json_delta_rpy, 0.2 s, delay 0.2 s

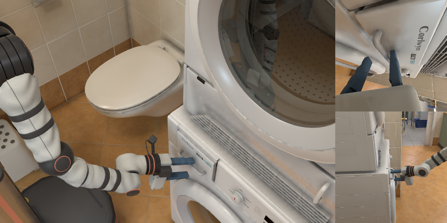R 415 -383 751, 86 -41 -31, 34 0 94, 55. Camera -31 -830 1776, 40 49 -77, 76 -65 -2

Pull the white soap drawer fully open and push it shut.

{"arm": {"position": {"x": -23.4, "y": 12.2, "z": 15.6}}}
